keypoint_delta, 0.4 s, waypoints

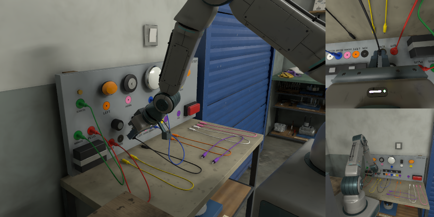R -112 342 808, -56 71 43, -61 0 -79, 10. Base. Camera 453, 0 29 96, 100 0 0

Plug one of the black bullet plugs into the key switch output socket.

R478517505493500492506500508 B500500500
